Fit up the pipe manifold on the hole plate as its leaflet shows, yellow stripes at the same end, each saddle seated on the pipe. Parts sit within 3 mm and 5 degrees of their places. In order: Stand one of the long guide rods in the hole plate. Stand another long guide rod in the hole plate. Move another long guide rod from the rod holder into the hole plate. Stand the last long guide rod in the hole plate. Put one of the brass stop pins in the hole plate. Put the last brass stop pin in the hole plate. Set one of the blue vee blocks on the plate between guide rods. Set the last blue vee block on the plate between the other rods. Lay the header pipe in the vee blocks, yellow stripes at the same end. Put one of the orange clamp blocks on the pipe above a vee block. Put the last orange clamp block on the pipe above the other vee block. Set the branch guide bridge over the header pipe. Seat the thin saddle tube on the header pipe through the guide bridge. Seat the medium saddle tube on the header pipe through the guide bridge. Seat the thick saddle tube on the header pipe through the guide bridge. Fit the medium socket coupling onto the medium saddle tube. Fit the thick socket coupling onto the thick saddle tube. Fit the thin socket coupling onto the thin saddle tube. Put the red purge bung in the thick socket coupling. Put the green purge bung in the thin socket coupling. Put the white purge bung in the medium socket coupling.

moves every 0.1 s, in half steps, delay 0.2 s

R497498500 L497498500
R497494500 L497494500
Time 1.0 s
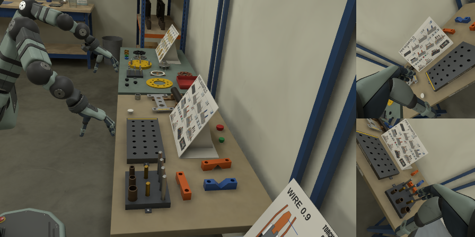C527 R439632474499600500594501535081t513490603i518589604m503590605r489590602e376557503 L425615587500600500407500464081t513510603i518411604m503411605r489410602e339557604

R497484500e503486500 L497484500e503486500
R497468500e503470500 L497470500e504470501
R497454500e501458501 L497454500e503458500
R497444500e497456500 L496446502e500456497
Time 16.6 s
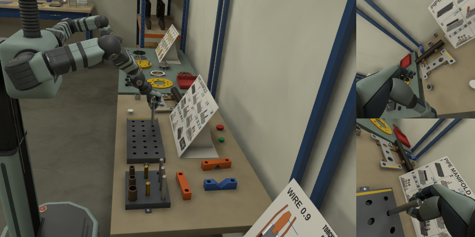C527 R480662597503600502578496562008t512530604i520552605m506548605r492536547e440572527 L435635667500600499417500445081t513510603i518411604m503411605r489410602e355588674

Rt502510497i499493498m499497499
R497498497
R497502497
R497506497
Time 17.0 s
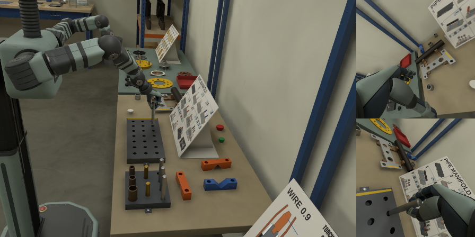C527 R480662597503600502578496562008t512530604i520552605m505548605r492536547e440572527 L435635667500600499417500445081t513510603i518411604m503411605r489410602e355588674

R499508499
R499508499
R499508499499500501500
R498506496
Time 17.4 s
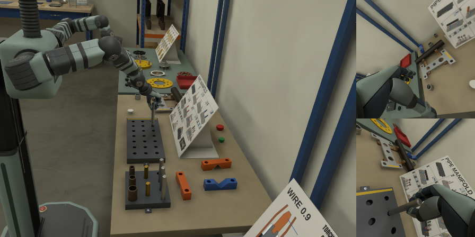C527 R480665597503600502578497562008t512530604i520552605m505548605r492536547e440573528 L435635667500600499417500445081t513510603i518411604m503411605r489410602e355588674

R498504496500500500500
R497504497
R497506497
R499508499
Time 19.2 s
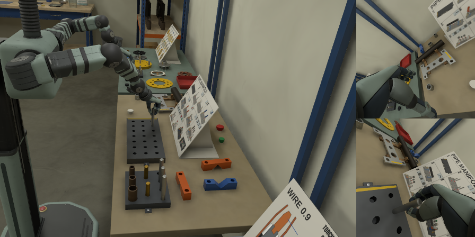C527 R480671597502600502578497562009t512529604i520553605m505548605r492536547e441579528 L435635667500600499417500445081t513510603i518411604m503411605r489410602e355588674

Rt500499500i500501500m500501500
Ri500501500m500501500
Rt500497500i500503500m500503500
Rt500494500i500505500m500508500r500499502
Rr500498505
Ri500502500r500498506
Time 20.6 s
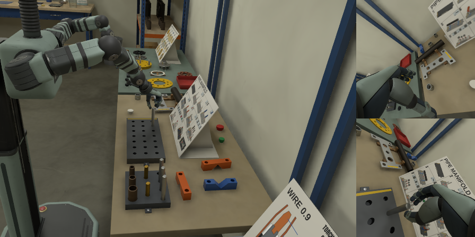C527 R480659595503600502578497562025t513520604i520558605m505558605r492534555e440569524 L435635667500600499417500445081t513510603i518411604m503411605r489410602e355588674

R512490389499508501500
R512500386499506501500e515484413
R512502386500508500500
R514504385500508500500
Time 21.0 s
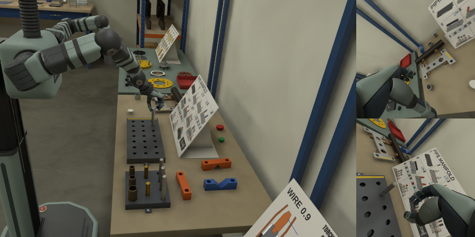C527 R483656573502600501582498558027t512520604i520559605m505559606r492534555e443563508 L435635666500600499417500445081t513510603i518411604m503411605r489410602e355588674

R512502386499508501500
R512504386499508501500
R512502386499508501500
R512504386500508503500
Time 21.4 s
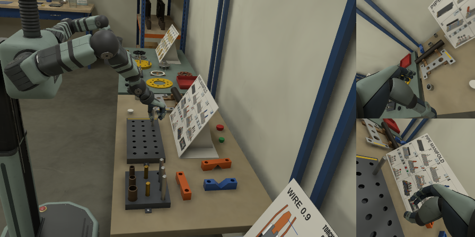C527 R487657547502600501585498552027t512520604i520559605m505559606r492534555e443560489 L435635667500600499417500445081t513510603i518411604m503411605r489410602e355588674

R514502385501508501500e482506410
R512504383500508500500e478510412
R511504385499508501500e473510420
R511504388499506501500
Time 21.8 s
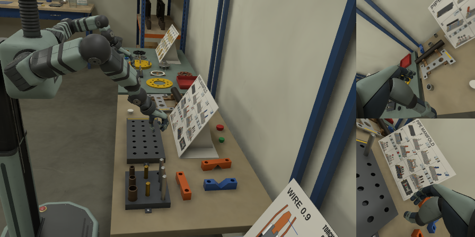C527 R490657526501600501588499548027t512520604i520559605m505559606r492534555e439560471 L435635667500600499417500445081t513510603i518411604m503411605r489410602e355588674

R512502386500508500500
R512502386500508500500
R512504386499508501500
R510504403499506501500
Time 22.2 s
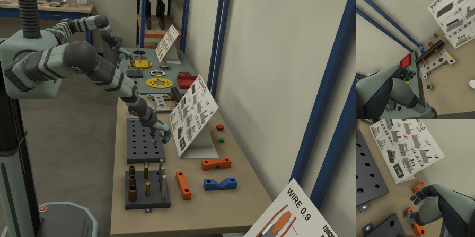C527 R493658500500600501590499543027t512520604i520559605m505559606r492534555e432562456 L435635666500600499417500445081t513510603i518411604m503411605r489410602e355588674

R508502423500506500500
R504500455
hold
hold
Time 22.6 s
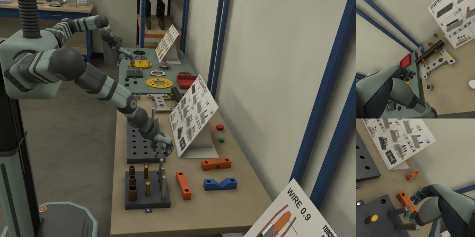C527 R495659487500600501592500540027t512520604i520559605m505559606r492534555e427564448 L435635666500600499417500445081t513510603i518411604m503411605r489410602e355588674

hold
hold
hold
hold
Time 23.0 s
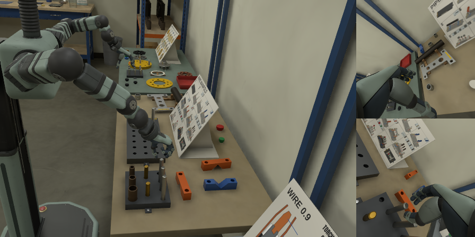C527 R495659487500600500592500540027t512520604i520559605m505559606r492534555e427564448 L435635666500600499417500445081t513510603i518411604m503411605r489410602e355588674

R497500500
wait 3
R500520503
R503540506499500501500
R503552506
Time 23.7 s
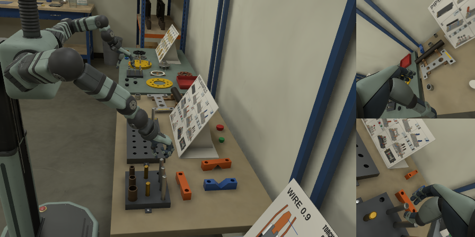C527 R495659487500600500592500540027t512520604i520559605m505559606r492534555e427565449 L435635666500600499417500445081t513510603i518411604m503411605r489410602e355588674

R501550501t500502500i500498500m500498500
R499536499t500505500i500495500m500495500
R497516497t500505500i500495500m500495500
R496502499501500499500t500505500i500495500m500494500
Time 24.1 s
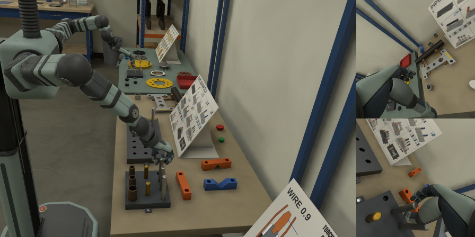C527 R495670488499600500592501540025t513521604i520558605m505558606r492534555e432571452 L435635667500600499417500445081t513510603i518411604m503411605r489410602e355588674

R496500499t500504500i500495500m500494500
Rt500504500i500495500m500494500
Rt500504500i500495500m500494500
Rt500501500i500497500m500499499
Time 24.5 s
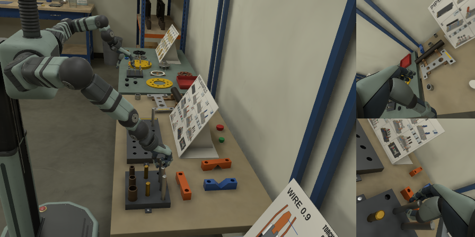C527 R495671488500600500592500540012t513526605i520551606m505550606r492534555e432571451 L435635666500600499417500445081t513510603i518411604m503411605r489410602e355588674

Rt500505498i499498499m500498498
Rt501510496i499497498m500496497r500500498
Rt501513496i499495498m500494498
R499496499t501511497r500500498
R499490499r500500498
R499478499m500494497r500500498e493492493
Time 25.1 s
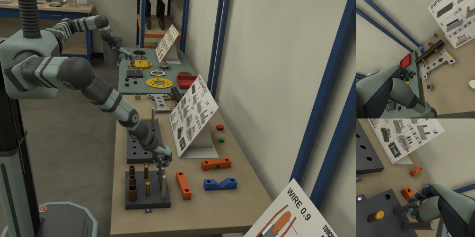C527 R495671488499600500592500540009t513528604i520550605m505549605r492534553e432571451 L435635666500600499417500445081t513510603i518411604m503411605r489410602e355588674

R499454499r500500498
R497436506
R493440537r500500498
R490458570
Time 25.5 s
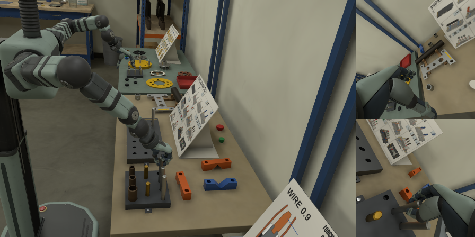C527 R495663488500600500592500540009t513528604i520550605m505549605r492534551e429567450 L435635666500600499417500445081t513510603i518411604m503411605r489410602e355588674

R488478595
R487494605r500501498
R483504610
R485508605e538504573
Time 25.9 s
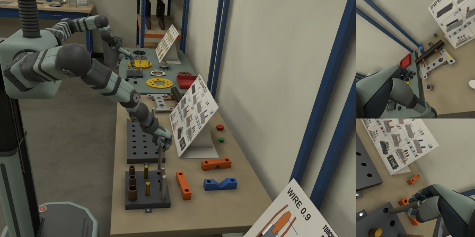C527 R493658503500600500592500540009t513528604i520550605m506549605r492534549e434561460 L435635666500600499417500445081t513510603i518411604m503411605r489410602e355588674

R485506605
R485506608m499495498r500501499
R485506605
R484508603
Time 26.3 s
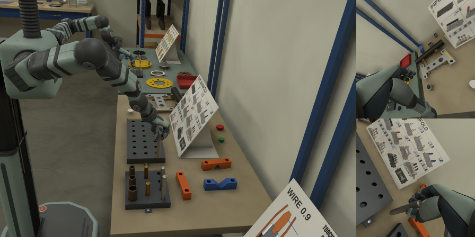C527 R490660528499600500592501540009t513528604i520550605m505549605r492536548e441562476 L435635666500600499417500445081t513510603i518411604m503411605r489410602e355588674

R487506588
R489504568
R493500534
R496498510
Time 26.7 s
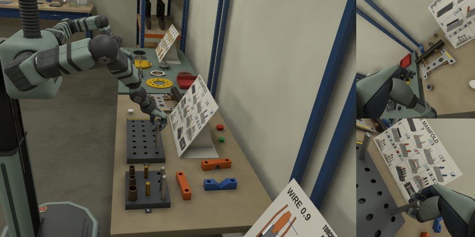C527 R488662546499600499592501540008t513528604i520550605m505549605r492536547e444563492 L435635667500600499417500445081t513510603i518411604m503411605r489410602e355588674

hold
hold
hold
hold
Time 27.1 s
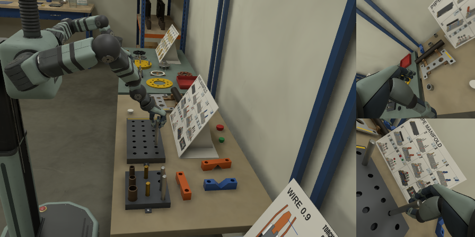C527 R487662549499600500592501539008t513528604i520550606m505549605r492536547e444564494 L435635666500600500417500445081t513510603i518411604m503411605r489410602e355588674

R497498497
R497502494503500497500
R495506493
R497510494500500497500
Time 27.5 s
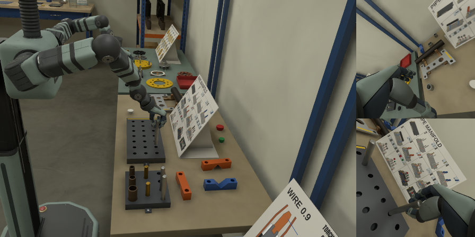C527 R487662549499600500592501540008t513528604i520550606m505549605r492536547e444564493 L435635667500600499417500445081t513510603i518411604m503411605r489410602e355588674

R497510497
R499508499
R499506499
R499504499
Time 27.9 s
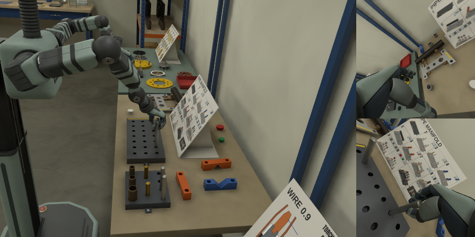C527 R487665548501600500592499540008t513528604i520550606m505549605r492536547e445565494 L435635667500600499417500445081t513510603i518411604m503411605r489410602e355588674

R497504497
R498506496
R497508497t500510497i498494498
R499510499
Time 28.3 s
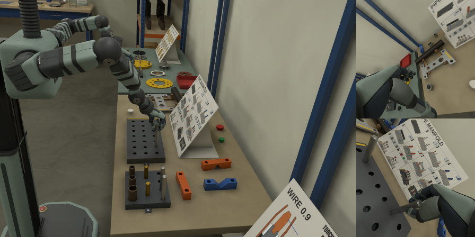C527 R487666548501600500592499540008t513528604i520550606m505549605r492536547e445566494 L435635667500600499417500445081t513510603i518411604m503411605r489410602e355588674

R499510499
R497510497
R497508497
R497508497
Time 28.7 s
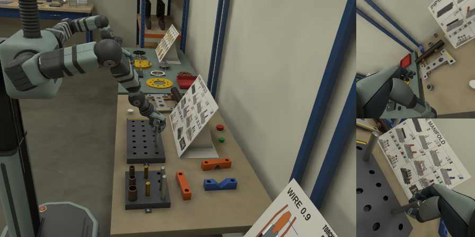C527 R487669548501600500592499540009t513528604i520550606m504549605r492536547e446568495 L435635667500600499417500445081t513510603i518411604m503411605r489410602e355588674

R497508497e505516494
Re504512496
R500500497
hold
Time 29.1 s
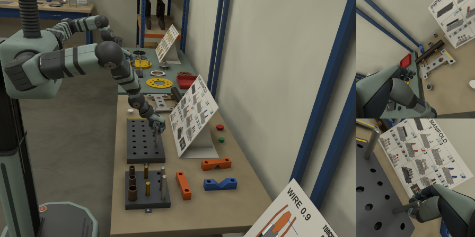C527 R487671548501600500592499540009t513528604i520550606m504549605r492536547e447570494 L435635667500600499417500445081t513510603i518411604m503411605r489410602e355588674

hold
R497498497t500507498i499495499m500497499
Rt500502500i500499500m500499500
Rt500499500i500501500m500501500
hold
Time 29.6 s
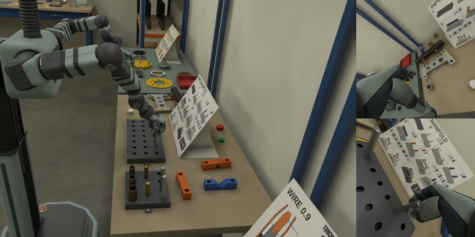C527 R487671548501600500592499540011t513527605i520551606m504550606r492536547e447570494 L435635667500600499417500445081t513510603i518411604m503411605r489410602e355588674

Rt500499500i500501500m500501500
Ri500501500m500501500
Rt500497500i500503500m500504500
Rt500495499i500506499m500508499r500499503
Rt500496500m500506500r500498505
Ri500503500m501503500r500498506
R499496499r500499505
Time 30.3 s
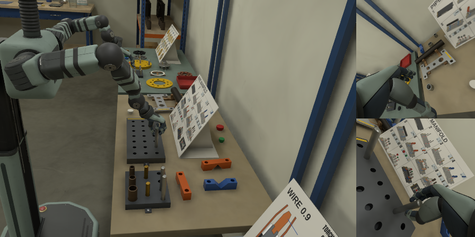C527 R487671548501600500592499540022t512522604i520557605m504557605r492535550e447570494 L435635667500600499417500445081t513510603i518411604m503411605r489410602e355588674

R499480499
R499460499i500499500r500500502
R499442499
R498438490t500499500i500501500m500502500
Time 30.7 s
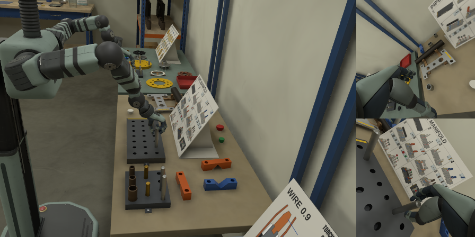C527 R487667548501600500592499539023t512521605i520558606m505557605r492534555e446568494 L435635667500600499417500445081t513510603i518411604m503411605r489410602e355588674

R503446459500504500500t500498500i500502500
R507462425501508501500
R513480400501510501500
R514494390500510500500
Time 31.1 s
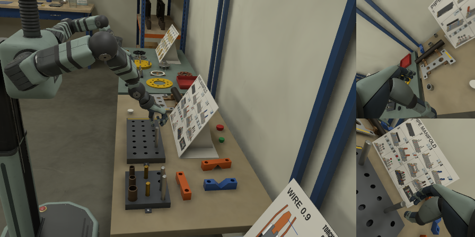C527 R488657541501600500593499537026t512520605i520559606m505559605r492534555e442559486 L435635667500600499417500445081t513510603i518411604m503411605r489410602e355588674

R512502386500510500500e480506419
R511504388499510501500e475510420
R512504389499512501500
R512504389500512500500
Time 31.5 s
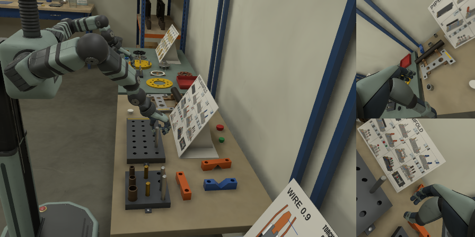C527 R491656519501600500595499530027t512519605i520559606m505559605r492534555e437559469 L435635666500600499417500445081t513510603i518411604m503411605r489410602e355588674

R512504386500512500500
R512504386499512501500
R512504389499512501500
R511504393500510500500
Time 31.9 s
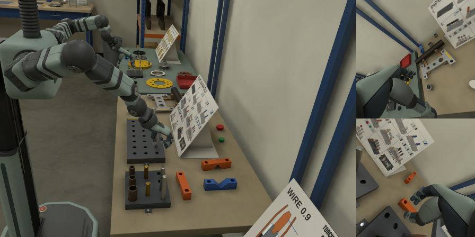C527 R494657496500600500598500522027t512519605i520559606m505559605r492534555e431561455 L435635666500600499417500445081t513510603i518411604m503411605r489410602e355588674

R509504410500508500500e474520457
R507502430500506500500
R501500463500504500500
hold
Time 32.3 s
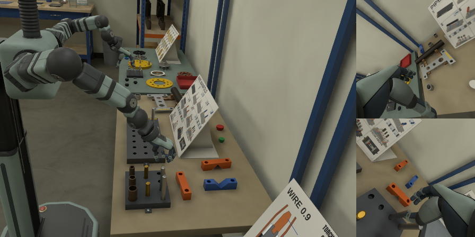C527 R497658477500600500599500516027t512519605i520559606m505559605r492534555e425565446 L435635666500600499417500445081t513510603i518411604m503411605r489410602e355588674

R499498501
hold
R500504500
R499524499
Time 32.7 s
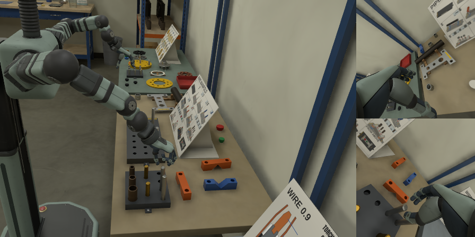C527 R497658476500600500599500515027t512519605i520559606m505559605r492534555e424565446 L435635666500600499417500445081t513510603i518411604m503411605r489410602e355588674

R499544501
R499556501
R499552501500500500500t501503500i500497500m500497500
R499534499t501506500i500494500m500495500
